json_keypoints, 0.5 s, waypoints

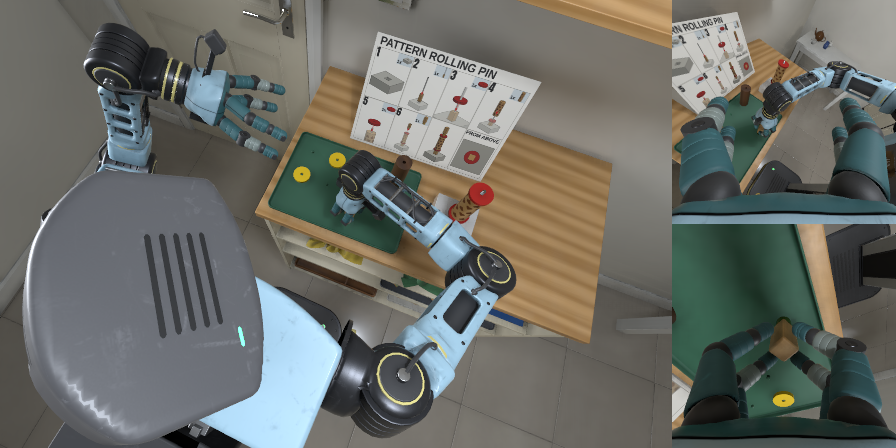R 420 -65 66, 0 0 -100, -94 33 0, 18, tips 19 -18 129, 19 16 128, -19 15 128, -19 -15 128. L 373 86 429, 30 -84 -44, -80 -47 36, 112, tips 19 66 131, 19 -66 131, -19 -66 131, -19 66 131. Base. Camera 98 -128 894, 31 9 -95, 41 -91 4
{"right": {"points": [420.6, -65.0, 186.3, 438.0, -70.7, 66.3, 402.5, -58.3, 66.4], "thumb": [18.6, -17.8, 128.9], "index": [18.6, 16.0, 128.3], "middle": [-18.6, 14.8, 128.2], "ring": [-18.6, -15.3, 128.3]}, "left": {"points": [337.1, 187.3, 482.1, 320.2, 54.8, 452.5, 426.1, 117.3, 405.3], "thumb": [18.6, 66.1, 131.0], "index": [18.6, -66.2, 131.0], "middle": [-18.6, -66.2, 131.0], "ring": [-18.6, 66.1, 131.0]}, "base": [0.0, 0.0, 0.000]}

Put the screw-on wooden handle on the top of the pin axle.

{"right": {"points": [420.1, -65.1, 184.8, 440.8, -71.7, 64.8, 399.2, -57.3, 64.9], "thumb": [18.6, -20.2, 130.8], "index": [18.6, 20.4, 131.0], "middle": [-18.6, 21.0, 130.6], "ring": [-18.6, -20.3, 130.7]}, "left": {"points": [337.0, 187.3, 482.1, 320.2, 54.7, 452.4, 426.1, 117.2, 405.4]}, "base": [-0.1, 0.0, 0.000]}
